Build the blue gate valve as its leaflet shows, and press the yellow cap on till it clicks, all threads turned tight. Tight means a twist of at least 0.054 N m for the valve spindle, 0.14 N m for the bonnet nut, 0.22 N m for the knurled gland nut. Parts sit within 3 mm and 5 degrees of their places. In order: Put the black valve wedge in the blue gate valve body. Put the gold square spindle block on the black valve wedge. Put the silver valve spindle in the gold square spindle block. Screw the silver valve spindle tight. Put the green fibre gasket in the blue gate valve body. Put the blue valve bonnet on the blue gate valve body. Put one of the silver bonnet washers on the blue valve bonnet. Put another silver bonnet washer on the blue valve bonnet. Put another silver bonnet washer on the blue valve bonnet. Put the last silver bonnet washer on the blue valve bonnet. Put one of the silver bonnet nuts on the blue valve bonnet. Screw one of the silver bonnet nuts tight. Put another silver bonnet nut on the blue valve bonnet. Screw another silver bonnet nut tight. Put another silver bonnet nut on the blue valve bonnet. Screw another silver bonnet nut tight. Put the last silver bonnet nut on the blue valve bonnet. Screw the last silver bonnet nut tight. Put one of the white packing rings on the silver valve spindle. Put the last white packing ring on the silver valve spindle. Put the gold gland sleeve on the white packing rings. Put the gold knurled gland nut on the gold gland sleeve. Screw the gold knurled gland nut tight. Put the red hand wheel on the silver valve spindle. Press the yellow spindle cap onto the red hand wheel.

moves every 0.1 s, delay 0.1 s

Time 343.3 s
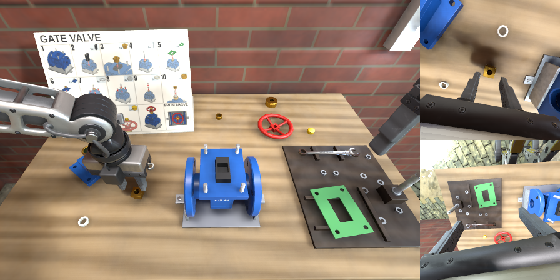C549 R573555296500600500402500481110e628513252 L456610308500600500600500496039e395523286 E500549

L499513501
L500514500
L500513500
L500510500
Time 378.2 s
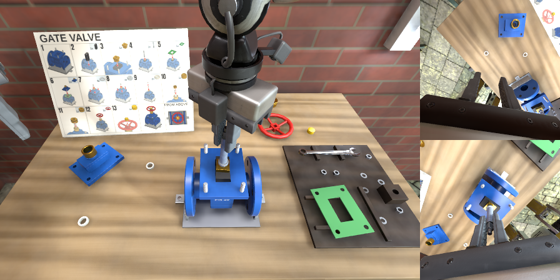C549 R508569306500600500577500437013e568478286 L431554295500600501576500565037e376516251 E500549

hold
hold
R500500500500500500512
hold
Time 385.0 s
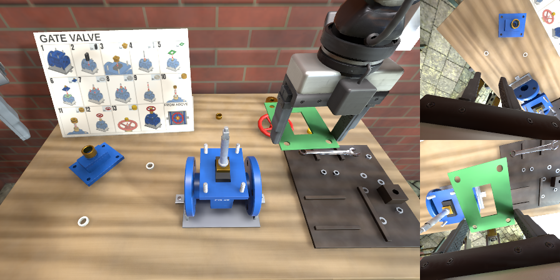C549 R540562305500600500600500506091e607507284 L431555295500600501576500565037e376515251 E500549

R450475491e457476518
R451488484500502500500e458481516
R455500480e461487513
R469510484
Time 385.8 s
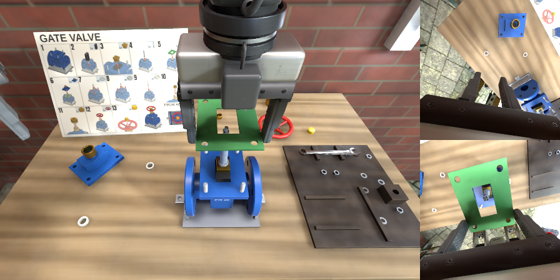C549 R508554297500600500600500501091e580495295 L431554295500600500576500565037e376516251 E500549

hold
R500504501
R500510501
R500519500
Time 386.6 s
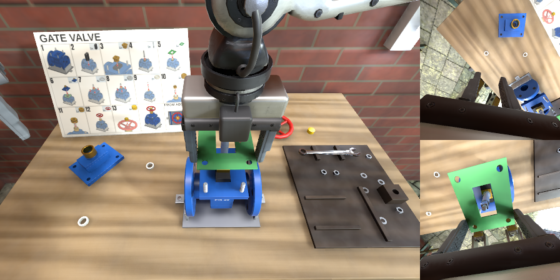C549 R508567298500600500600500501091e579500298 L431554295500600501576500565037e376516251 E500549

R500529500
R500523500
R500516500
R500511500
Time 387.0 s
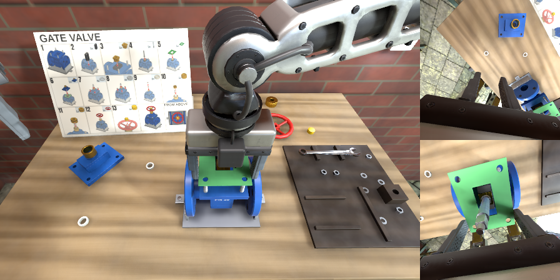C549 R508578298500600501600500502091e578506301 L431554295500600501576500565037e376516250 E500549

R500509500
hold
hold
hold
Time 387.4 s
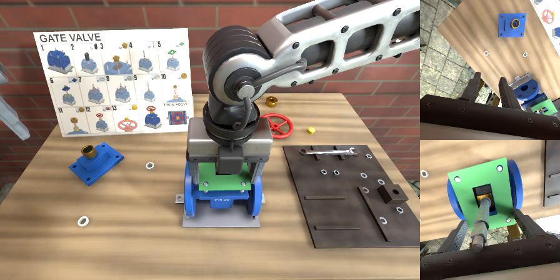C549 R508582298500600501600500502091e578508302 L431554295500600501576500565037e376516251 E500549

R500504500
R500509500
R500513500
R500513500
R500509500
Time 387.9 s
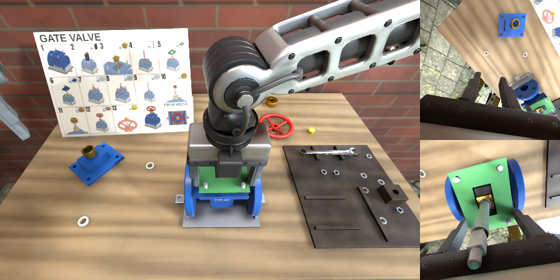C549 R508585298500600501600500502091e577510303 L431554295500600501576500565037e376516251 E500549

R500504500
hold
hold
R500500500
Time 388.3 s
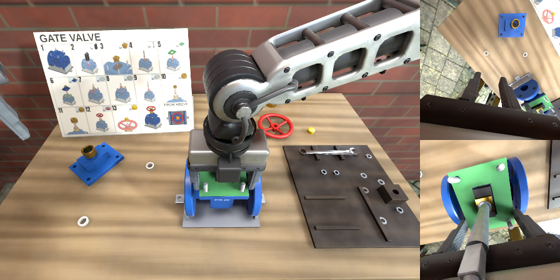C549 R508588298500600501600500502091e577511303 L431554295500600501576500565037e376516251 E500549

hold
R500500500499501500510
hold
R500500501500500500500
hold
R500500500
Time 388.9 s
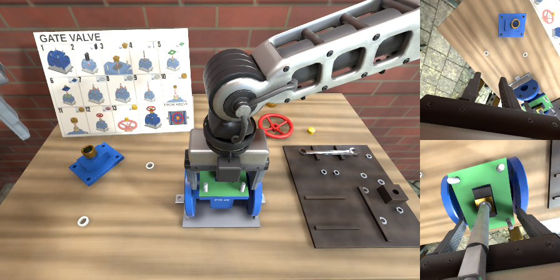C549 R508588298500600500600500501101e577512303 L431554295500600501576500565037e376516251 E500549

hold
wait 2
R502489498500501500500e503489496 L498508508500499500500
R505475496500502500500e508484493 L496518517500498500500
R513462489500506500500e518478487 L493529527500496500500
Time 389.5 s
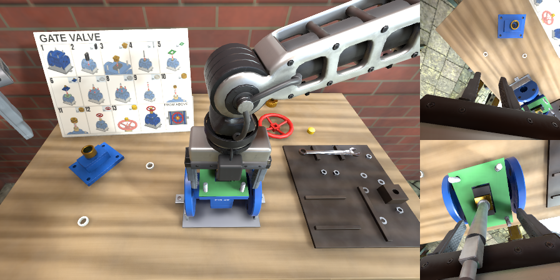C549 R509585297500600500600500500101e577510303 L430557297500600501575500566037e376516251 E500549

R522454482500510500500 L491538536500494500510
R529451479500513500500 L490543540500493500500
R533453479499516500500 L489544541500492500500
R541459483499518500500 L489544542501491500500
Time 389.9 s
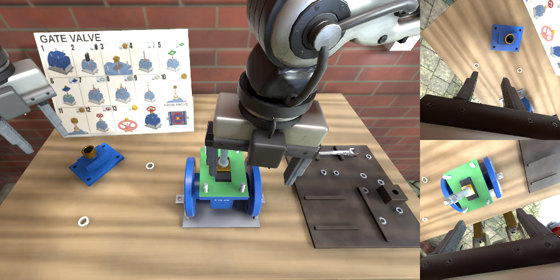C549 R517568291500600501599501487101e588500295 L427571310500600500570500571047e378517257 E500549

R548465490499518499500 L489544541501491500500
R555473499499518499500 L491544537501493500500e514507528
R558482506499518500500 L492543532501494500500e514508526
R560489511500517500500 L495535521e510508518
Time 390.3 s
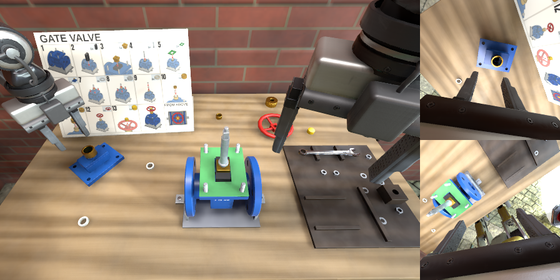C549 R540552287499600500591501459101e608498278 L422592329500600499560500580047e382520269 E500549

R560495515500516499500 L497525511501498500500
R559501517499514499500 L499513504
R554506516499511499500 L500504501
R538512511500507499500
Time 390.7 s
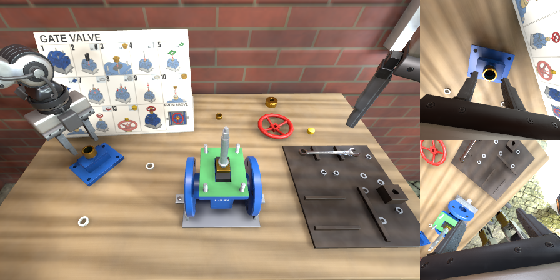C549 R565550294499600500580501440101e625511260 L420602333500600500558500581047e385523274 E500549

R522516507
R509512504500501499500
R503505501
hold
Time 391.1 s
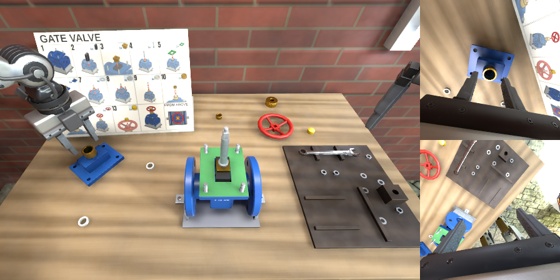C549 R573555296499600500577500436101e628518254 L420602333500600500558500581047e385523274 E500549

hold
L500505500
L500511500
L499515500
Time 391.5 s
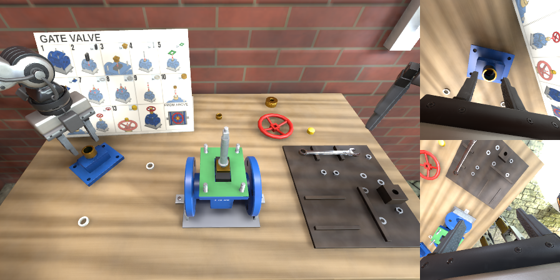C549 R573555296500600500577500436101e628518254 L420602333500600500558500581047e385523274 E500549

L499515500
L500513500
L500510500
L500507500
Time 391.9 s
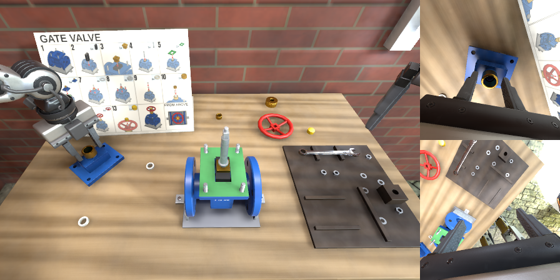C549 R573555296500600500577500436101e628518254 L420609333500600500558500581047e386526276 E500549

L500505500
L500502500
hold
L500500500500500500475
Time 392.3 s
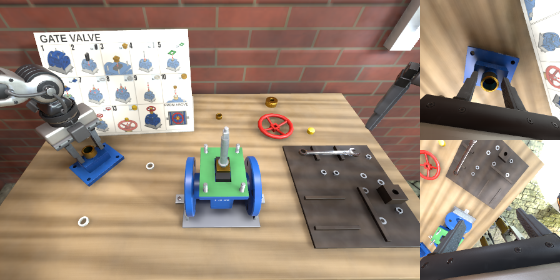C549 R573555296500600500577500436101e628518254 L420611333500600500558500581047e386527276 E500549

hold
hold
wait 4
L502488500
L505475499500499500500
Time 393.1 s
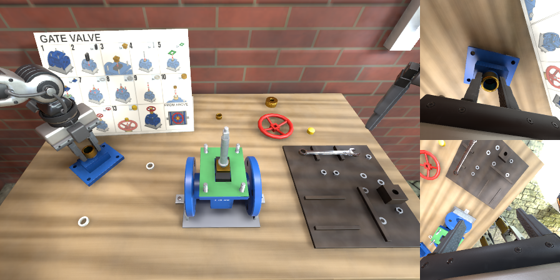C549 R573555296500600500577500436101e628518254 L420611333500600500558500581032e386526276 E500549

L517459497501497500500
L529448492501495500500e502480499
L537447489500493500500e506477503
L540451488500492500500e509478506
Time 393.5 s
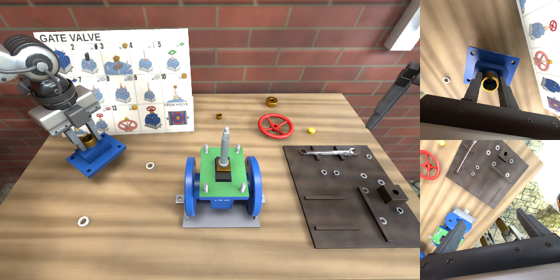C549 R573555296500600500577500436101e629518254 L429594330500600500553500585032e386521275 E500549

L542454487500491500500e511479508
L542454488501490499500e514477509
L542454487501489499500e517476510
L541454487501489500500e520475510
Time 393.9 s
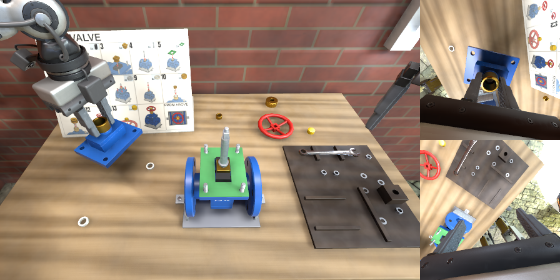C549 R573555296500600500577500436101e629518254 L444578326500600500542500591032e391512278 E500549

L541455487500489500500e522474510
L541455487500489500500e525473510
L542456487501488500500e528472509
L543457487501488500500e530472507
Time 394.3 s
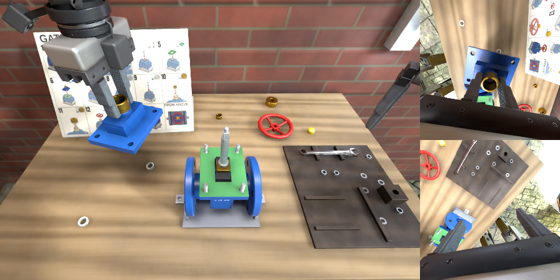C549 R573555296500600500577500436101e628518254 L462560320500600499527501596032e400501283 E500549

L545460487500489499500e534473506
L547463486500490499500e537474505
L549470484501491500500e540476505
L552476483501492500500e544479504
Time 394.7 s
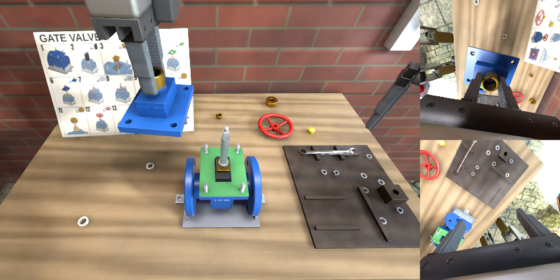C549 R573555296500600500577500436101e628518254 L481544314500600499510501600032e415490286 E500549

L552488484500493500500e545485504
L549498485500494500500e542490504
L534507489e529496504
L518511494e515501504
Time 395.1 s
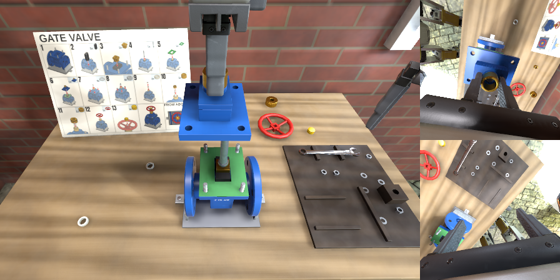C549 R573555296500600500577500436101e628518254 L505539307499600500498500600032e434483288 E500549

L505508498e505502503
Le500501501
hold
hold
L500501501
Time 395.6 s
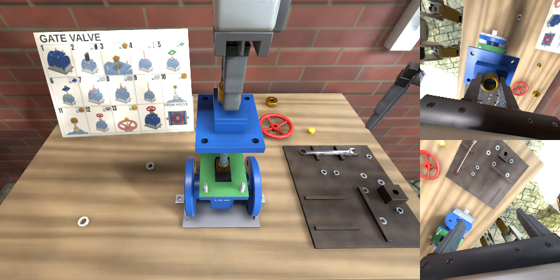C549 R573555296500600500577500436101e628518254 L508543306500600500498500600032e438484290 E500549

L500507501
L500516501
L500524500
L499528499e501508506
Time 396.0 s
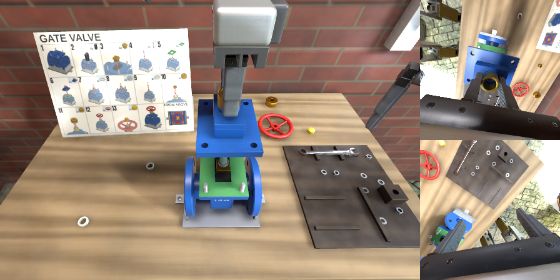C549 R573555296500600500577500436101e628518254 L508546306500600500498500600032e438486291 E500549

L499527499e502507505
L500521500e502507505
L500515500e502506504
L500509499e501503502
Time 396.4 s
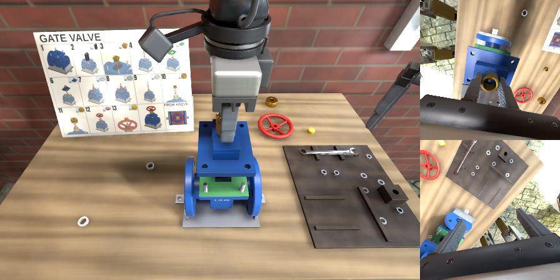C549 R573555296500600500577500436101e628518254 L508559306500600500498500600032e439489294 E500549

L500507499e501502502
L500509500e502503502
L500512500e502505503
L500511499e502505503
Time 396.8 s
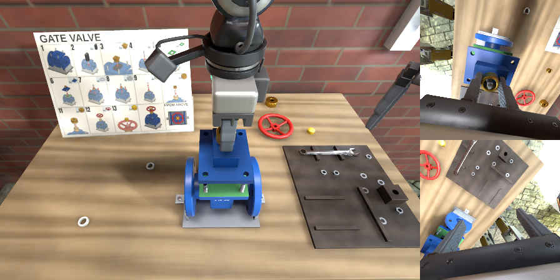C549 R573555296500600500577500436101e628518254 L508565307500600500498500600032e439491296 E500549

L500507499e501503502
L500503500e501501501
L500500500
L500498500
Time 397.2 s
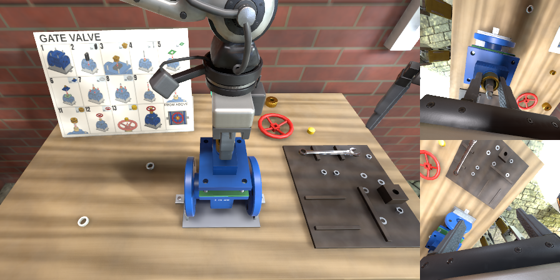C549 R573555296500600500577500436101e628518254 L508571306500600500498500600032e440493297 E500549

hold
hold
L500501500
L500505500
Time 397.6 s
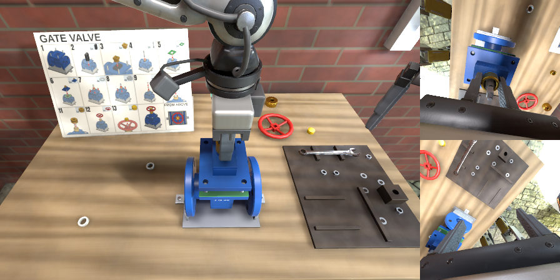C549 R573555296500600500577500436101e628518254 L508571307500600500498500600032e440494297 E500549

L500509499
L500509499
L500504499
L500499500
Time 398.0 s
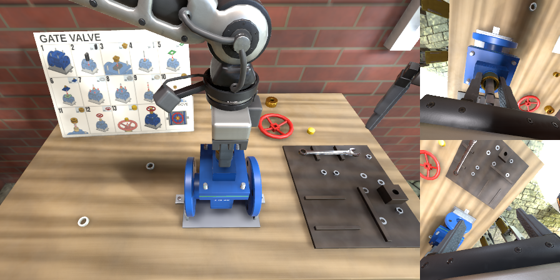C549 R573555296500600500577500436101e628518254 L508576306500600500499500600032e441495298 E500549

hold
hold
L500502500500500500511
hold
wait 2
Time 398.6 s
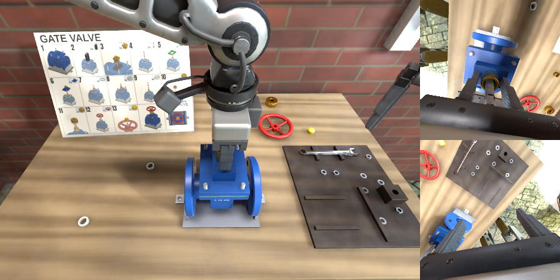C549 R573555296500600500577500436101e628518254 L508576307500600500499500600043e441496298 E500549

hold
hold
R505508505500494500500 L500488500
R512517510500485500500 L497477499500499500500
R519529515500472500500 L481471498500497500500
